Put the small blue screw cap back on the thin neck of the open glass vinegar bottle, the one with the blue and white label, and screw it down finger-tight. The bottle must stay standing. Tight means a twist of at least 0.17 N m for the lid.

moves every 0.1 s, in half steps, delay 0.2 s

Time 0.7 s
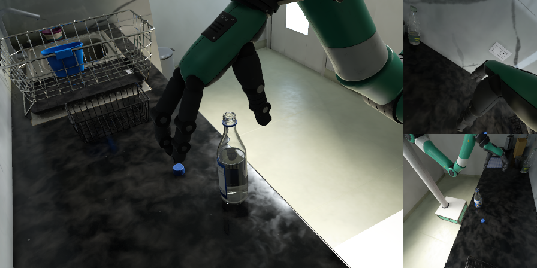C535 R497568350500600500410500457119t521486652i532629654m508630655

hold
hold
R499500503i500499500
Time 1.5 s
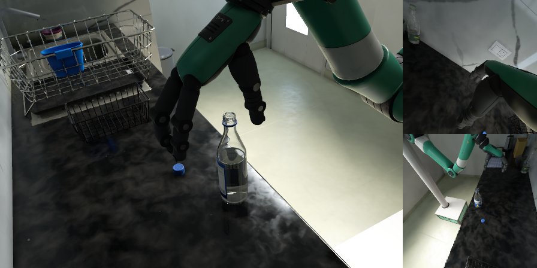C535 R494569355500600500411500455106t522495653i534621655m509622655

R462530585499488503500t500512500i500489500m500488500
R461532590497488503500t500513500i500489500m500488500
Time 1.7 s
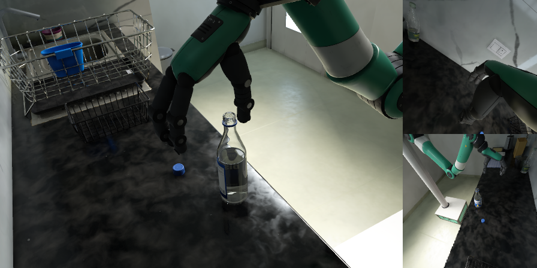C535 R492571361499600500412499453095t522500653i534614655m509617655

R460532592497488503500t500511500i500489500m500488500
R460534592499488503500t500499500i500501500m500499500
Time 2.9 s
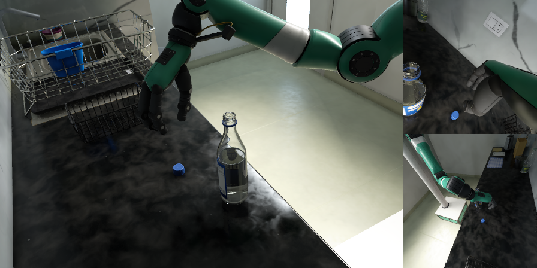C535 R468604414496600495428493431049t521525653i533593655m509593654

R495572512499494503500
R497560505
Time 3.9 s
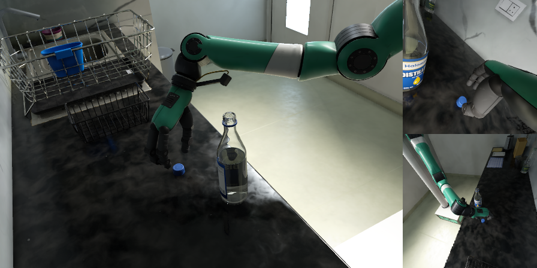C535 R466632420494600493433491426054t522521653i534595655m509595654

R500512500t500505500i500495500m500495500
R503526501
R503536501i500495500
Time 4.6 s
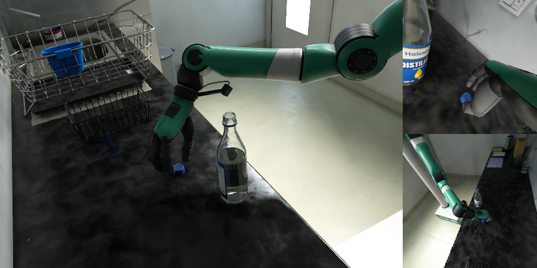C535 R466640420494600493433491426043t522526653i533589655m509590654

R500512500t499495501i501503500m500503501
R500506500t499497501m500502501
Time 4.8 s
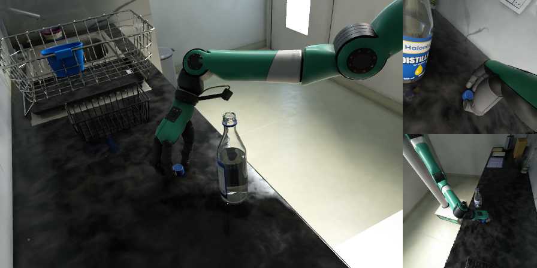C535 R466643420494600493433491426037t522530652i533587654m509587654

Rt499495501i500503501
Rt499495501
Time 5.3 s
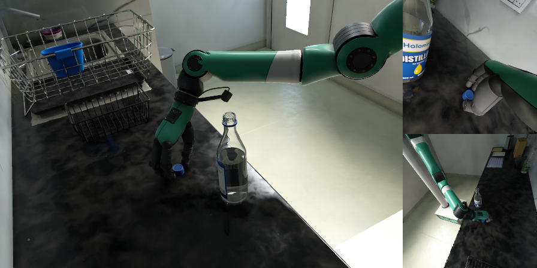C535 R466643420494600493433491426040t522530653i533589655m509589655

R503500501t499510501i500487500m500488500
Rt499511500i500488500m500488500
Rt500505499i500497499m500498499
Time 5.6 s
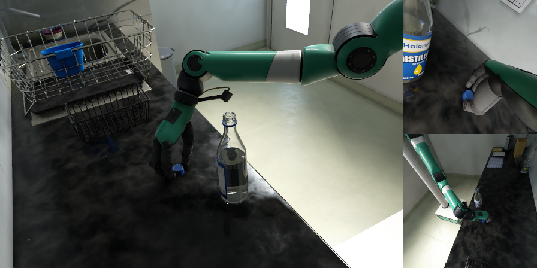C535 R466643420494600493433491426035t522531653i534586655m509586655

Rt501518494i499494497m499494496
Rt503531488i498487495m499488493
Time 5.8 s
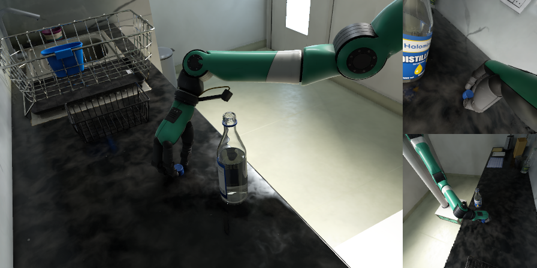C535 R466643420494600493433491426024t522534654i534579656m509579656

R500500500t504536486i497483494m499484493
Rm499483493
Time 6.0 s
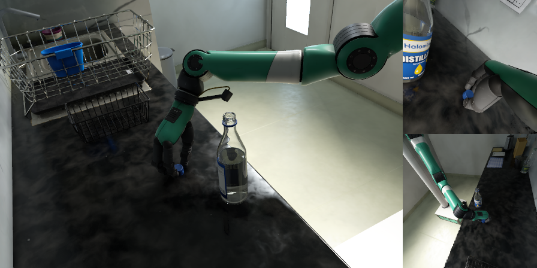C535 R466643420494600493433491426024t522536654i534579655m509580654

Rt503534486i497480493m499481492
R500496500
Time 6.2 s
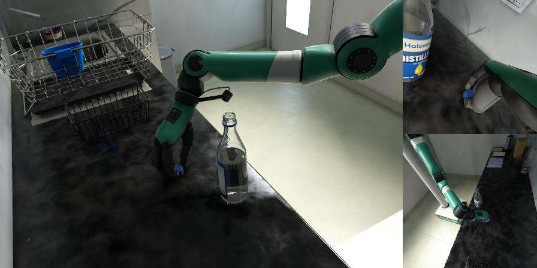C535 R466643420494600493433491426021t522538653i534580654m509580654

R500488500
R500478500
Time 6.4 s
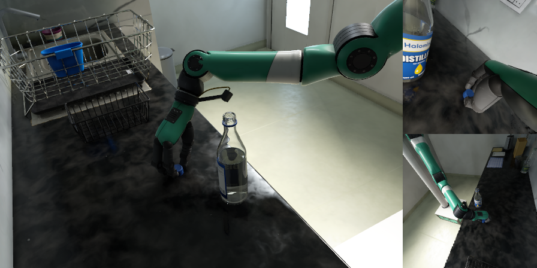C535 R466643420494600493433491426021t522538653i534579654m508579654

R500468500
R500462500
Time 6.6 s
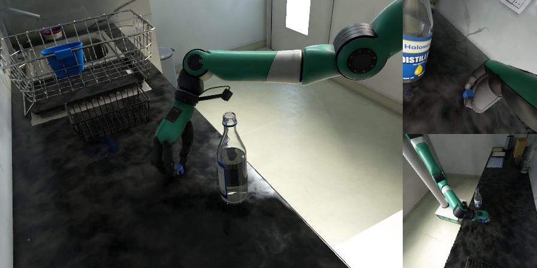C535 R466642420494600493433491426021t522538653i535579654m508579654

R500462500
R500466500
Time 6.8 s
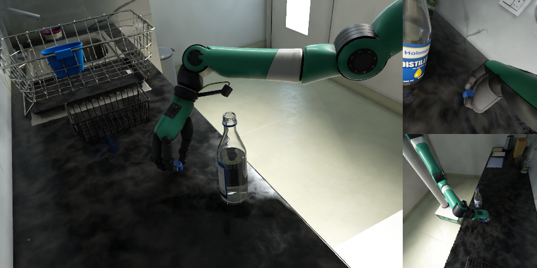C535 R466638420494600493433491426021t522538653i535579654m508579654

R500480500
hold
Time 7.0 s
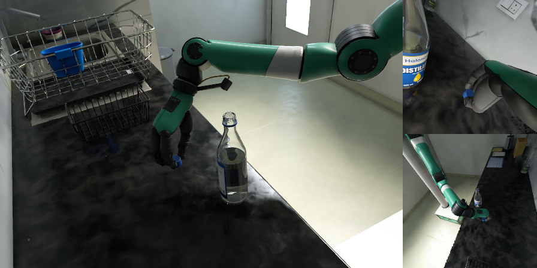C535 R466634420494600493433491426021t522538653i535579654m508579654

hold
hold
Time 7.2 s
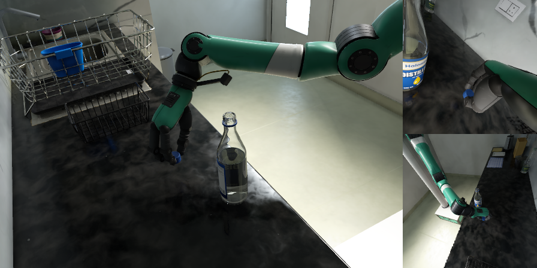C535 R466632420494600493433491426021t522539653i535579654m508579654

hold
R505482496500498500500
R512460492500494500500
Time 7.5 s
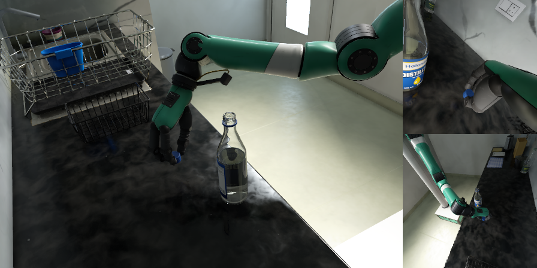C535 R466632420494600493433491426021t522539653i535579654m508579654

R517442488500494500500
R521430485500492500500
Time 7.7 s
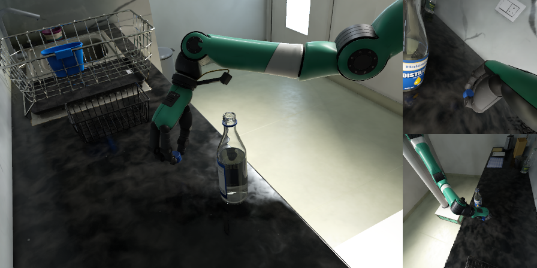C535 R467629419494600493434491425021t522539653i535579654m508579654

R526414482499490498500
R529404480499490498500
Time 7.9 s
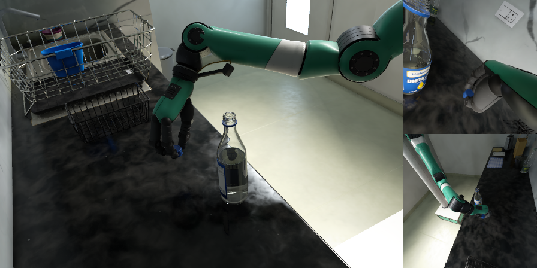C535 R469622418494600493436491424021t522539653i535579654m508579654

R531400478499490498500
R532402475499488498500
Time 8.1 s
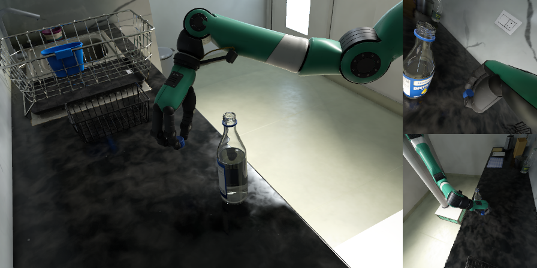C535 R472612416494600493439491421021t522539653i535579654m508579654

R538404474499488498500
R543408470499488498500
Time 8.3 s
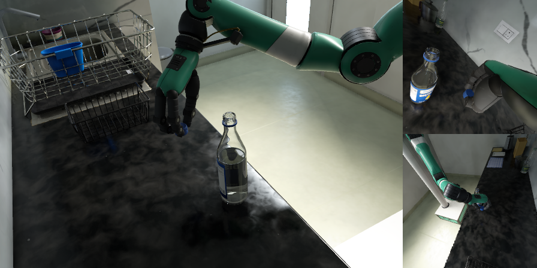C535 R476601413494600493442491419021t522539653i535579654m508579654

R548418466499490498500
R555432462499490498500
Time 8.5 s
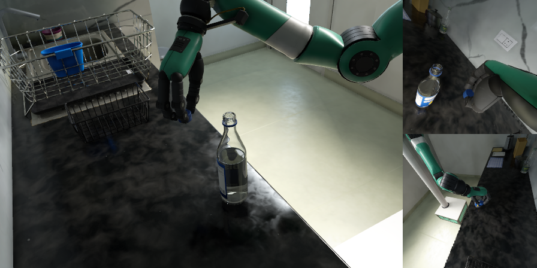C535 R479593411494600493445491417021t522539653i535579654m508579654

R558460459499490496500
R558484459499492496500
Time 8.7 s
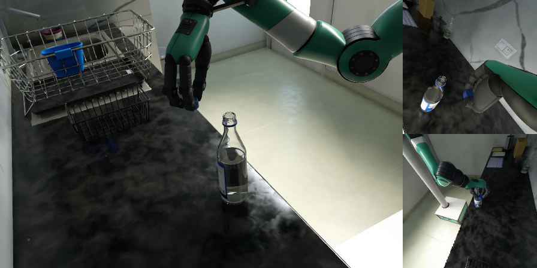C535 R486582407494600493449491415021t522539653i535579654m508579654

R553498462499494498500
R545506469499494498500
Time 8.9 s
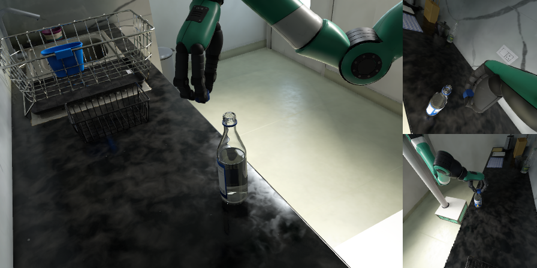C535 R491579403495600492451491413021t522539653i535579654m508579654

R531514478499494498500
R521520485
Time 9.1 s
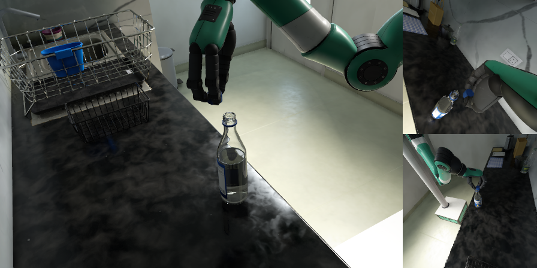C535 R498579398495600492453491412021t522539653i535579654m508579654

R510512493499498498500
R503504497499498498500
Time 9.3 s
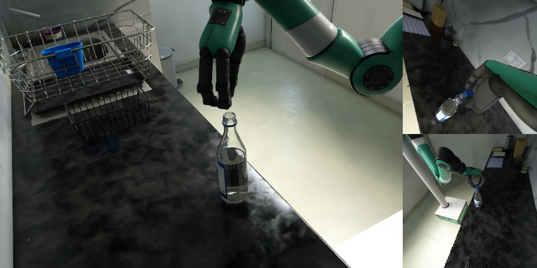C535 R501581396495600492455491411021t522539653i535579654m508579654

R500500500
hold
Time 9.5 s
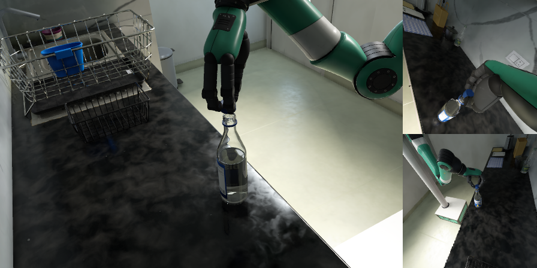C535 R502582396496600492455491411021t522539653i535579654m508579654

Ri495480493
hold
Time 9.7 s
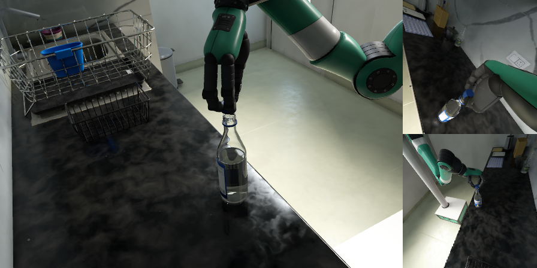C535 R502582396496600492456491411021t522539653i535579654m508579654

hold
R498500501500486500500
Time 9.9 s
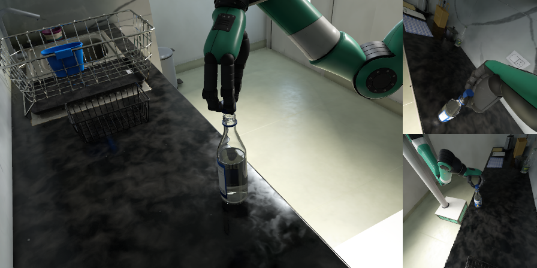C535 R502582396496600492456491411021t522538653i533579654m508579654

R498500501500474500500
R498506501500482500500
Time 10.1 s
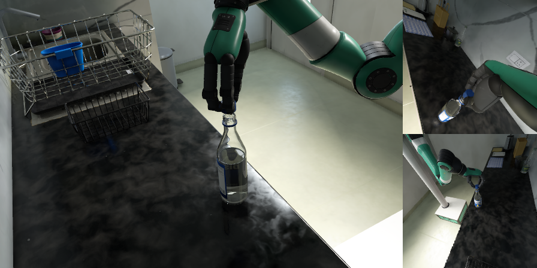C535 R502582396496600492460491409021t522538653i533579654m508579654

R500510500
R500514500
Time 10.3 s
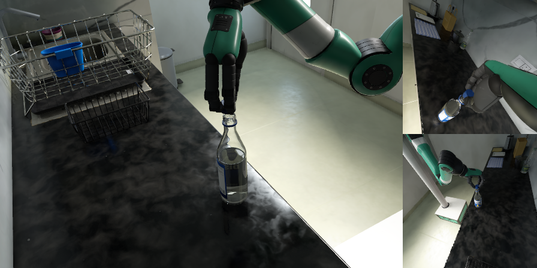C535 R501582396497600492466491406021t522538653i533579654m508579654

R500512500
R500510500
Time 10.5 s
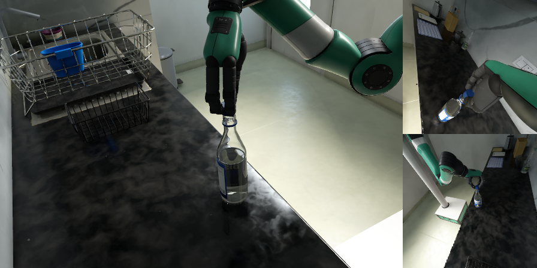C535 R501584396497600492467491406021t522538653i533579654m508579654

R500510500
R500512500
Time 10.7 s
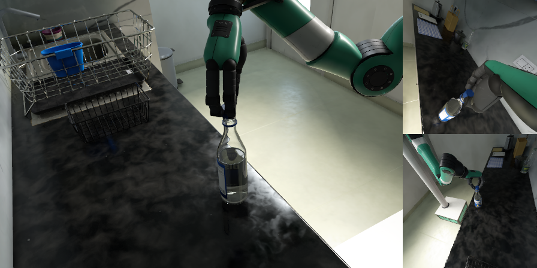C535 R501585396497600492467491406021t522538653i533579654m508579654

R500516500
R500518500
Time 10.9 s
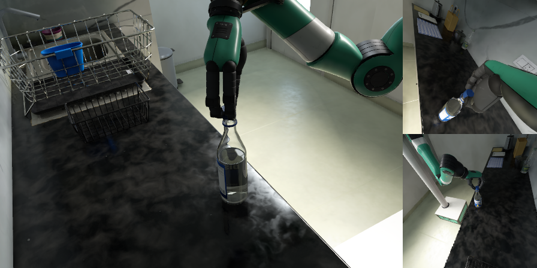C535 R501586396497600492467491406021t522538653i533579654m508579654

R502520499
R503518501
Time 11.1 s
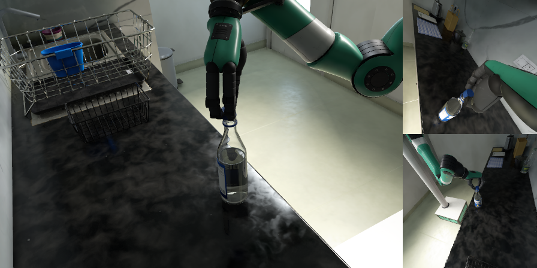C535 R501586396497600491467491406021t522538653i533579654m508579654

hold
R500502500
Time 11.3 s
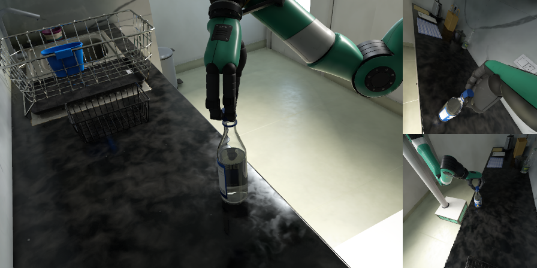C535 R502588396497600492467491406021t521538652i533579654m508579654

hold
R500504500
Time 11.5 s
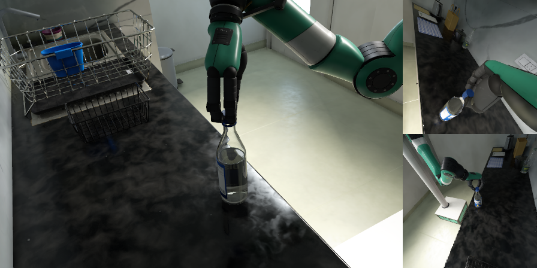C535 R502588396497600492467491406021t522538652i533579654m508579654

R500510500
R500516500500506500500
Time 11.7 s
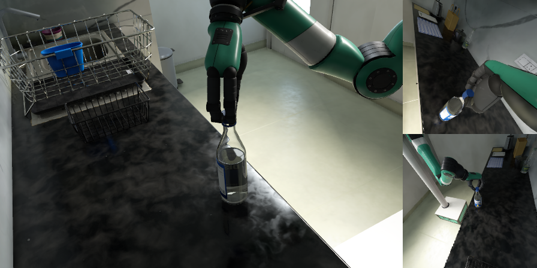C535 R502588396497600492467491406021t522538652i533579654m508579654

R502516499501540497500
R504516499501576497500t504535486i498481494m500483493
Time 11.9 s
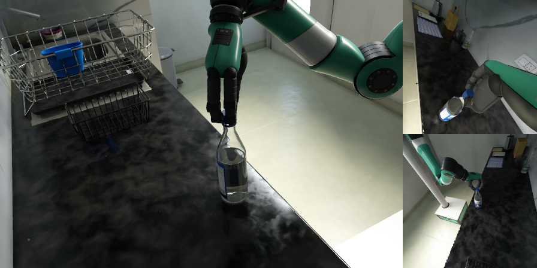C535 R502589396496600491465491407021t522538652i533579654m508579654

R503516497500590500500
R501516497500592500500
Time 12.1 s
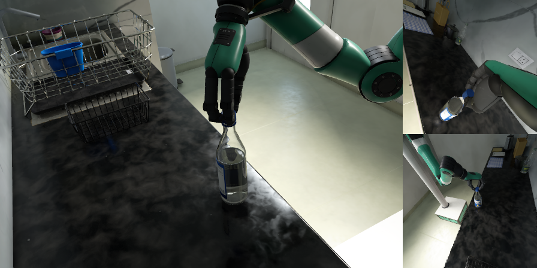C535 R502589396495600493441491420021t522538652i533579654m508579654

R501516497499594498500
R503516495502594499500
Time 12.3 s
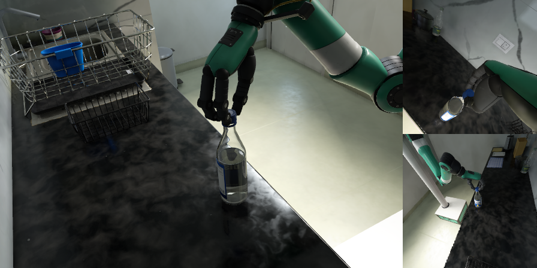C535 R502589395493600494422491438021t522538652i534579654m509579654

R501516496502594499500
R501516496502594499500
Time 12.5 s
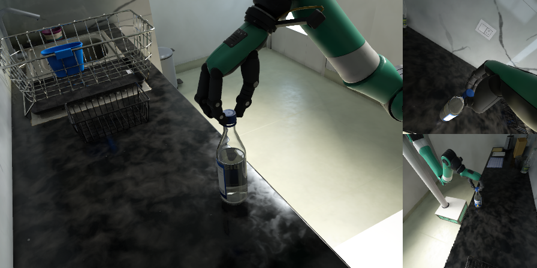C535 R502589395492600497403491477021t522538652i534579654m509579654

R499516496502592499500
R499516496502594499500
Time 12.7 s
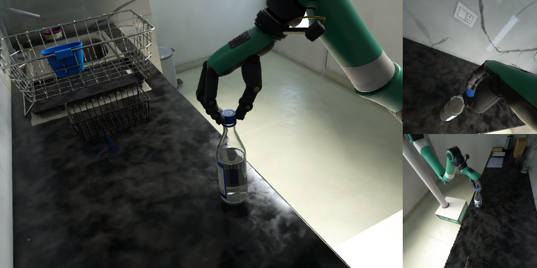C535 R502589395491600499400491504021t522538652i534579654m509579654

R499516496501594497500
R497514497503586497500
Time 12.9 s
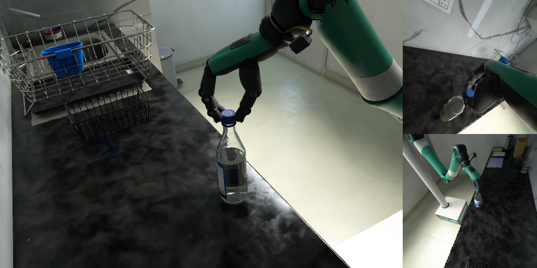C535 R502589395491600503412491546021t522538652i534579654m509579654

R497514499504554499500
R500514500502520499500
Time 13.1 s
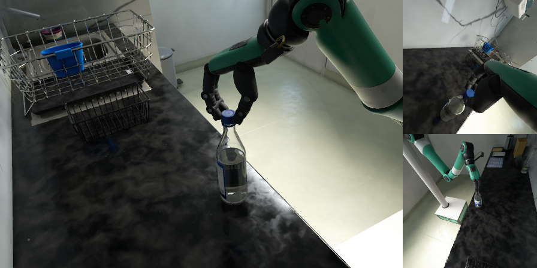C535 R502589395493600505431492572021t522538653i534579654m509579654

R502514499
hold
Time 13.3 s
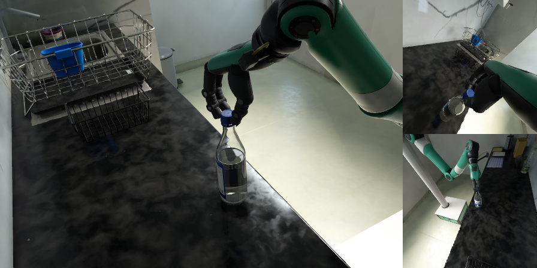C535 R501589395493600506438491578021t522538653i534579654m509579654

R500512500t503527490i498486495m499487495
R500506500t501509498i499495499m500495499
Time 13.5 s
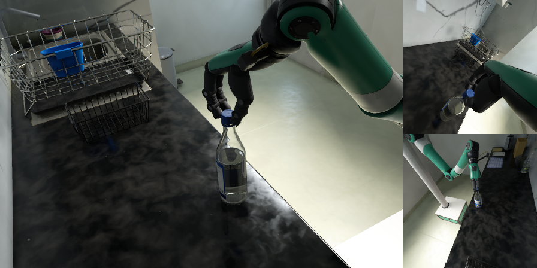C535 R502589394493600506438491578021t522538653i534579654m509579654

R500498500t500499500i500501500m500501500
R500498500t500499500i500502500
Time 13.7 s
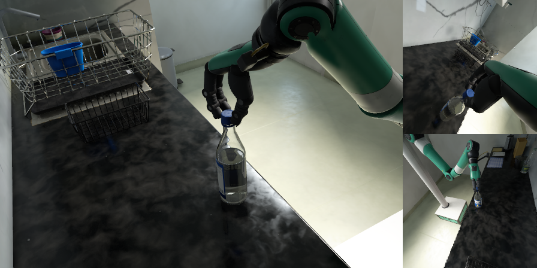C535 R501589394494600507438491578022t522537653i534578654m509579654

Rt500499500i500502500m500502500
Rt500499500i500502500m500502500
